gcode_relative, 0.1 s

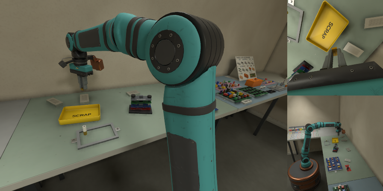R 778 62 145, 0 1 -100, 89 45 0, 15. Base. Camera 80 244 436, 67 -60 -44, -64 -77 8

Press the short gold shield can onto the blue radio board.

G91 G1 X-14.7 Y-26.2 Z-0.6 A0.0 B0.0 C1.7 S0.1
